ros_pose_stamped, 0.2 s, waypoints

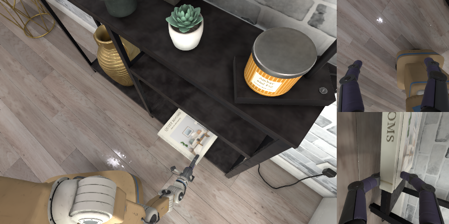R 286 -567 107, 72 -54 -43, 35 -25 90, 25, tips 0 -20 144, 0 22 146. L 458 279 661, -3 0 -100, 0 -100 0, 126, tips 0 75 146, 0 -74 147. Camera 95 -514 1253, 39 6 -92, -7 -99 -10
right_pose: {position: {x: 0.2864, y: -0.5670, z: 0.1070}, orientation: {x: 0.755, y: 0.382, z: 0.239, w: 0.476}}
right_gripper: {position: 0.0254}
right_thumb: {thumb_x: 0.0000, thumb_y: -0.0200, thumb_z: 0.1444}
right_index: {index_x: 0.0000, index_y: 0.0220, index_z: 0.1457}
left_pose: {position: {x: 0.4582, y: 0.2792, z: 0.6609}, orientation: {x: -1.000, y: 0.001, z: 0.016, w: 0.002}}
left_gripper: {position: 0.1261}
left_thumb: {thumb_x: 0.0000, thumb_y: 0.0746, thumb_z: 0.1460}
left_index: {index_x: 0.0000, index_y: -0.0741, index_z: 0.1465}

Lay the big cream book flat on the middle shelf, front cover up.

right_pose: {position: {x: 0.2636, y: -0.5769, z: 0.1061}, orientation: {x: 0.756, y: 0.394, z: 0.242, w: 0.463}}
right_gripper: {position: 0.0104}
right_thumb: {thumb_x: 0.0000, thumb_y: 0.0081, thumb_z: 0.1300}
right_index: {index_x: 0.0000, index_y: -0.0219, index_z: 0.1194}
left_pose: {position: {x: 0.4582, y: 0.2795, z: 0.6608}, orientation: {x: -1.000, y: 0.001, z: 0.017, w: 0.002}}
